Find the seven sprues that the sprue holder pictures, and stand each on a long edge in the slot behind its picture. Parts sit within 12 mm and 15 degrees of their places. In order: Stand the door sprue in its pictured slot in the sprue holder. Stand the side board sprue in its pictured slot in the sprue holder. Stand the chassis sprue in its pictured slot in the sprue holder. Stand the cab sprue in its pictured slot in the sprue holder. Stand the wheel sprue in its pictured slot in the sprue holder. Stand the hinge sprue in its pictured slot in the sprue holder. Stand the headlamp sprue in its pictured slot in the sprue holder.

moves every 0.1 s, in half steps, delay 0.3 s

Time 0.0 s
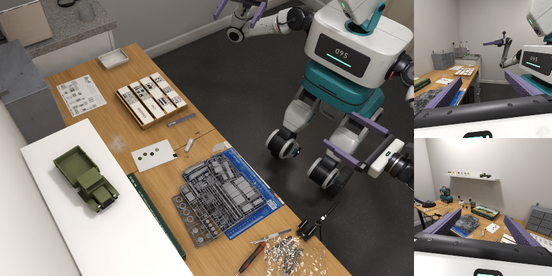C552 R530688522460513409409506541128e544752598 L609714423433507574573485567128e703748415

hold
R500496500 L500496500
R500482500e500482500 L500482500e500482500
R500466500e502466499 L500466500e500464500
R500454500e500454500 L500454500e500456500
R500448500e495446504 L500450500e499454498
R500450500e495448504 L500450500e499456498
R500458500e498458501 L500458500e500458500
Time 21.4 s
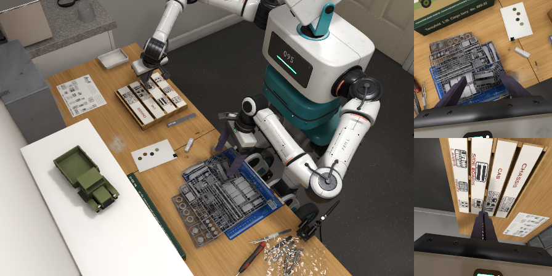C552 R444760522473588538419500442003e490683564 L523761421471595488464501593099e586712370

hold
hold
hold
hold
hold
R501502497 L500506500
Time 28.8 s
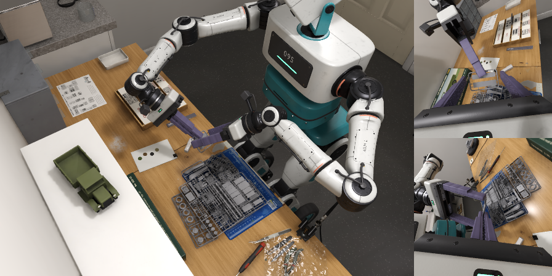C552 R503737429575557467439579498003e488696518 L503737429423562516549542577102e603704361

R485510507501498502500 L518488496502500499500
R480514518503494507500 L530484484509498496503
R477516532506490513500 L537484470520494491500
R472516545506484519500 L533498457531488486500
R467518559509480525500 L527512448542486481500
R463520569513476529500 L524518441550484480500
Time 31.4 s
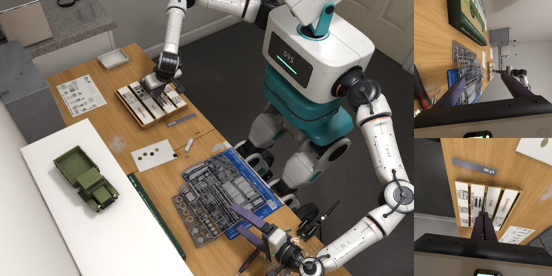C552 R459759501475590535418500442003e486678549 L530753366433527569477404515105e633710360

L500500500
hold
hold
hold
R500504500501500497500 L500510500
R501510502502500495500 L500520500502500499500
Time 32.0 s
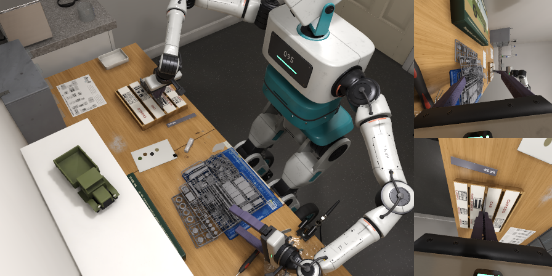C552 R458761502475590535419500442003e486679549 L529755367433527569477404515105e632711360

R501514502 L497532503
R500514500 L494538507502500499500
R500512500 L489528514502500499500
R499512498 L481512517
R503508497 L482504519
R506506493 L485502516
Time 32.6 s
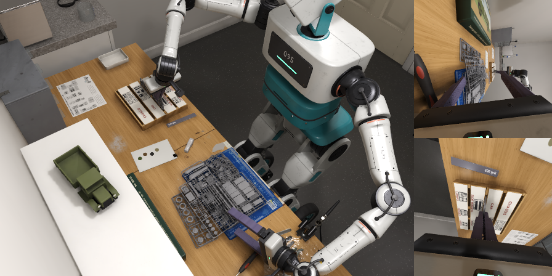C552 R459764502477590536419503442003e486680548 L529762367433526570477404514105e630715361

R503506497494500496500 L489500509
R500510500490500493500 L491498509500500500460
R499512503488500492500 L494498505500500500460
R497512503490500493500 L498500501500500500460
hold
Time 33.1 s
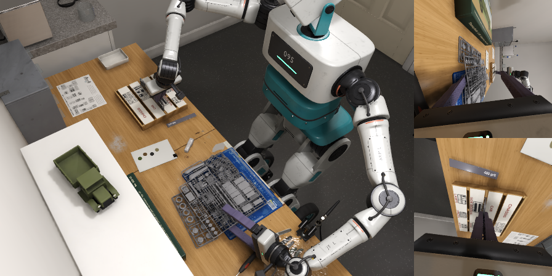C552 R459766501478591535419502442003e486681548 L524763371433526570476404513105e628716361

L500500500500500500460
R500502500500500500500 L500500500500500500460
L500500500500500500460
L500500500500500500468
hold
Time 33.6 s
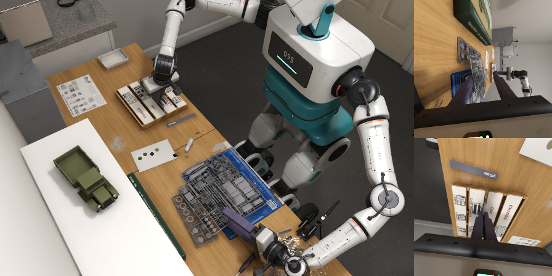C552 R459768502482594529419502442003e486682552 L524763372433526570476404513052e628716361

hold
R501502502500500500521
hold
hold
hold
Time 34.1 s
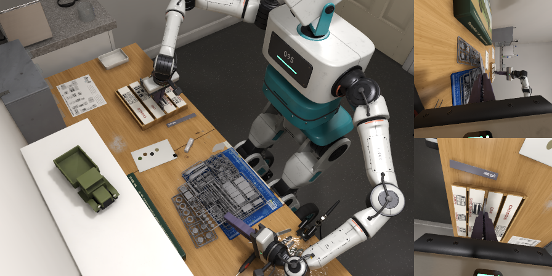C552 R459768502482594529419502442003e486682552 L524763372433526570476404513003e628716361

hold
hold
R500494500 L500494500
R500484500 L500486500
R501468497499502498500 L499470503
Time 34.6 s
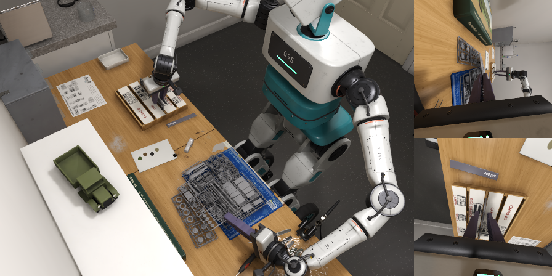C552 R459768502482594529419502442024e486683553 L524763372433526570476404513003e628716361

R502450495498502496500 L499448507499504503500
R513434481496506491500 L495436522493514510500
R530426456493512479500 L488434543489524518500
R543422435490516469500 L485436559486532526500
R548420426488518464500 L483438569485538529500
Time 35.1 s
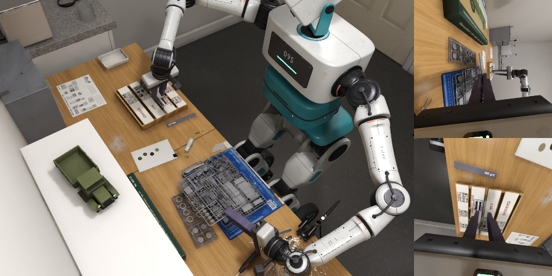C552 R459760501484595528418503443024e487680553 L524755373435526571478404515003e629713361

R551420424485520463500e499476445 L484438575483542530500
R551420424485520463500 L483438574481542531500
R551418422486520465500 L483440574481542531500
R551418422485520463500 L484440571481540531500
R551416422487520462500 L484440571482540532500
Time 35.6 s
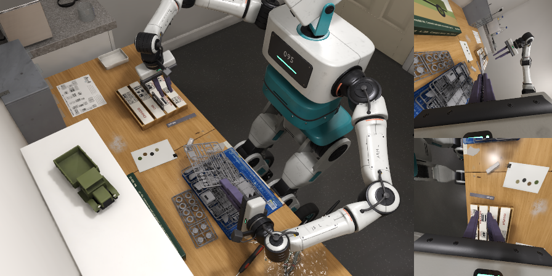C552 R471738483517597517414523455024e487674543 L519737391455524586510406532003e621711360

R549416423487520462500 L484440571482540532500e428472511
R548418421486518465500 L484444566483540530500
R549420423487518466500 L484448562483536525500
R548436430489516470500 L486456552486530522500
R545464440492512477500 L490464542489524520500
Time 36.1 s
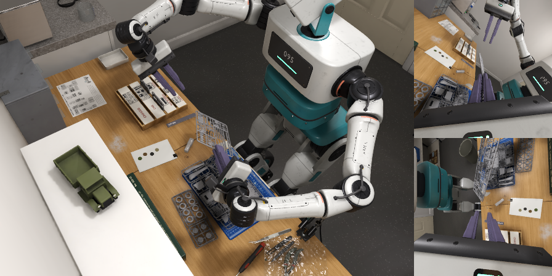C552 R485714461552586499419549467024e488671527 L515721411482532593551422536003e602707362

R539490456494508487500 L493474529493518514500
R528504474498504495500 L495484518495510509500
R515508489 L497492508497504503500
L499498503501502502500
L499500503
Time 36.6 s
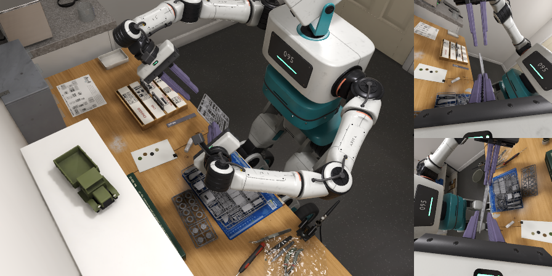C552 R497703445567573486427562471024e490672517 L512711422499541591571437529003e587699367

L499500503500500500500
hold
R500500500
hold
hold
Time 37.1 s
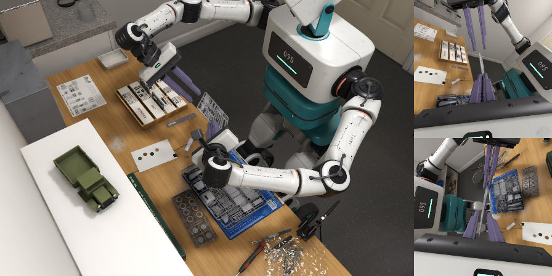C552 R498704445568572486427562471024e490673517 L512710423499541591573438529003e585699368

R506504493
R512510488
R521516484
R524520480
R521518484
R517512488500500500476
R508506494
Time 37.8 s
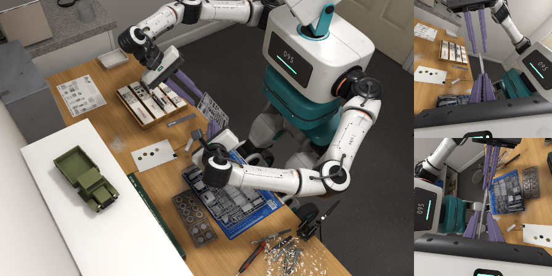C552 R501706442567573486427562471024e490673516 L512711423499541591573438529003e585699368

hold
hold
hold
hold
L499500498500500500523
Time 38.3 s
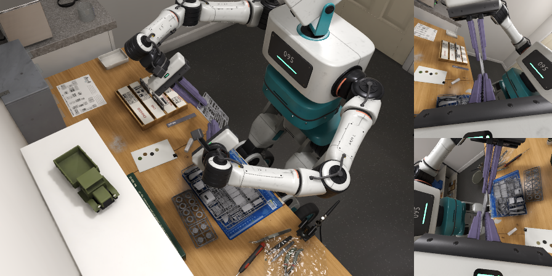C552 R504709439567573486427562471004e490675516 L512710423499541591573438529003e585699368

hold
hold
hold
hold
hold
R499502503
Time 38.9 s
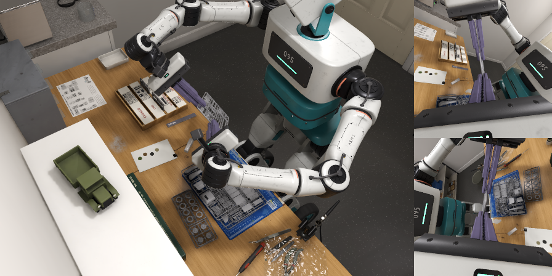C552 R504709439567573486427562471003e490675516 L512710423500541591573438528011e585699368

R498506510e498494514 L501496493
R492510521502498504500e496494515 L502494484498500501540
R472516535506494513500e498490510 L498500472494500501540
R449526547510488522500 L498512466488500503540
R423532557514482531500 L499534470479502507535
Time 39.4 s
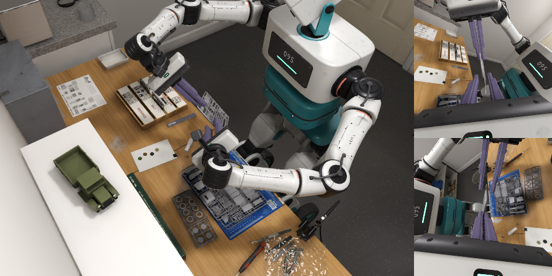C552 R504710441567573486427562471003e489674517 L512710422499541591573438529037e585698368

R402536566518478540500 L499558474469502510500
R392538571521476546500e511470495 L496578477461502511500
R386538573521476547500e512464501 L497590479457500513500
R382536575520476550500 L497594479454500514500
R382534573520474550500 L496596477453502512500
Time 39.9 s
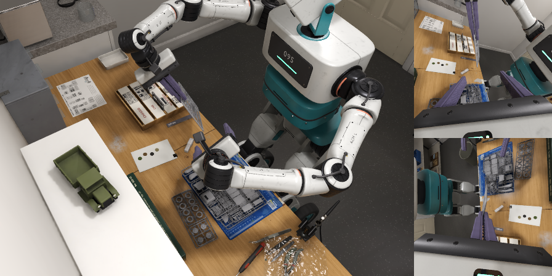C552 R485718456546589504417544466003e490671518 L511719414497558581577449539101e586696367

R382534573521474547500 L494594476455502512500
R386534569521476546500 L495590478457502513500
R403536557516480541500 L495584480462502513500
R424542545513484534500 L497576484467500510500e507504497
R450554529510488522500 L499566487476500506500
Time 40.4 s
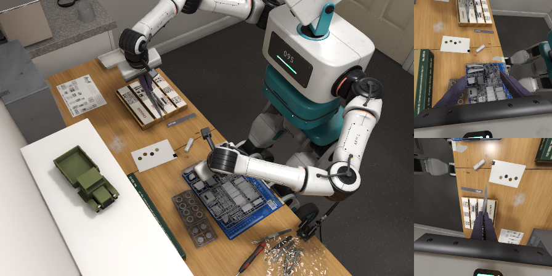C552 R453728476500596528414514451003e491665521 L510745408489586550582479554101e591697365

R472558515505492511500 L499556492485500505500
R487546506 L500542496493500503500
R497530503501500502500 L499524498
R500516500 L500510500
L500504500499500498500
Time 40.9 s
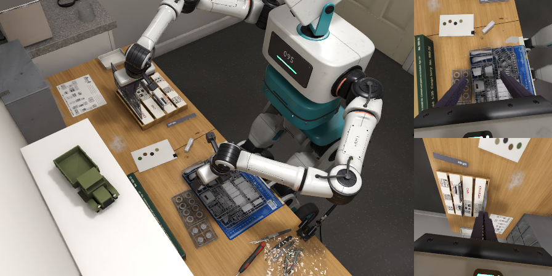C552 R438741485476590536419501442003e489668527 L509764405483594529583498556101e593699364

hold
hold
hold
hold
hold
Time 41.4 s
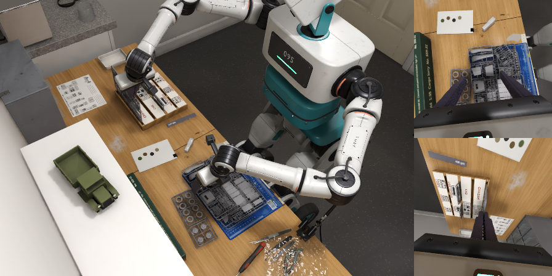C552 R438744485475590536419501442003e488671527 L509766405483594528583498556101e593700364

R502504499 L500506500
R502508499498500501500 L500512500501500502500
R500512500 L501514502
R500514500 L501514502
R500516500 L501516502
R500518500 L500516500
R503512497 L500516500
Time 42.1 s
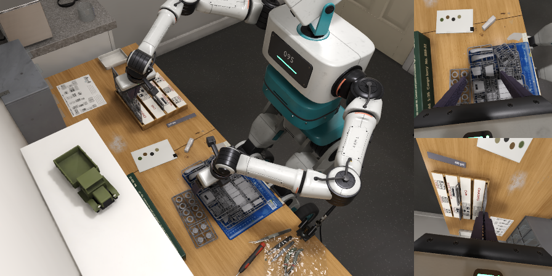C552 R438746485475590535419500442003e488671528 L509768405482594529583499556101e593701364

R506506493 L499516503
R501508497497500497500 L501514502
R495512504492500493500 L500510500501498502500
R494514507490500493500 L499508498
R497510503492500497500 L500508500500500500484
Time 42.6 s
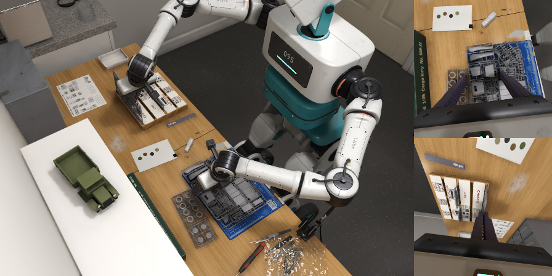C552 R438749484475590535418500442003e488673527 L509773405482594529583499556101e593703364

R497508503497498497500
R497506503497500497500
hold
R501502502500500500500
hold
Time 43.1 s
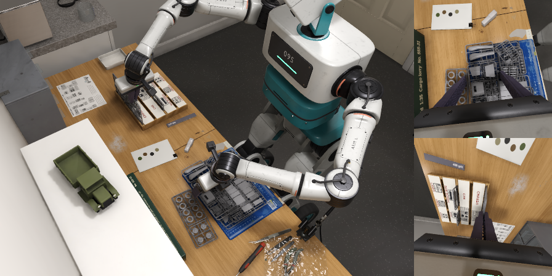C552 R437752486479593530419500442003e487674531 L509774405482594529583499556093e594704364

L499502498500500500493
L499502498500500500504
R498502501
hold
hold
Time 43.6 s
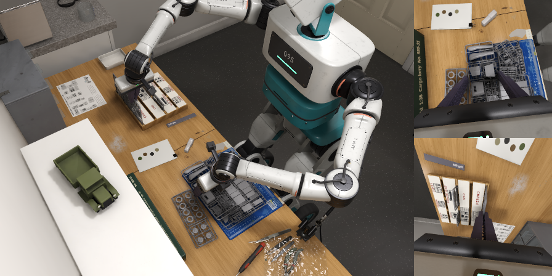C552 R437752486479593529419500442003e487674531 L509774405482594529583498556090e594705365

R500502500
R500502500500500500521
hold
hold
hold
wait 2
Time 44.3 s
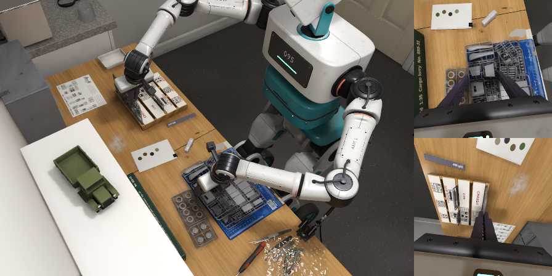C552 R437752486479593529419500442003e487674531 L509774405482594529583498556090e594705365

R500498500 L500500500
R500490500 L500490500
R500476500 L500476500
R505458496499500498500 L497452503497502503500
R514444487496502495500 L498436510494506505500
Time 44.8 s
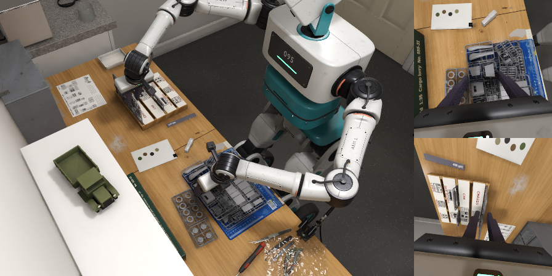C552 R437752486479593529419500442024e487675531 L510774405482594529583498556090e594705365

R533436470492506486500 L495434522484516514500
R550434455488512479500 L491440535475524522500
R564434443484514474500 L488444543468530527500
R572434435483514472500 L486446546465532529500
R573434432482514471500 L485444549465532529500e477462508
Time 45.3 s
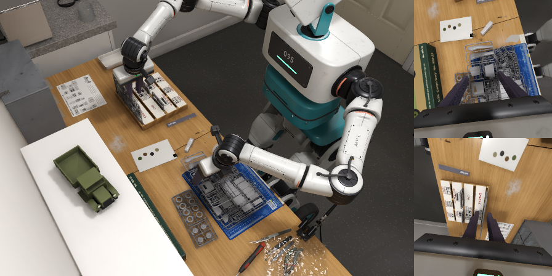C552 R442738482487596525417503444024e488670531 L509760408476595522587510549090e594699364

R573434432482516469500 L485442550466532531500e478462510
R574432431482516469500 L487442550466534531500e477466513
R574430431482516471500 L487442550464534532500
R572430430482516471500 L485442550464534532500
R572432430482514471500 L484442553466532531500
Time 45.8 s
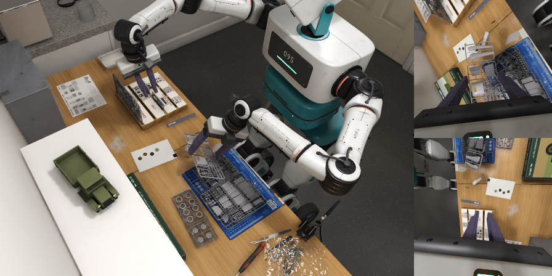C552 R461720464516598509413518455024e491666521 L505745421453588502588546512090e589689365

R571438433481514473500 L485444550467530528500
R566446437484514474500 L488446547468528527500
R558464443486510480500 L491456539473524523500
R550486451491508484500 L492466532480520518500
R535502466 L495476522485514511500
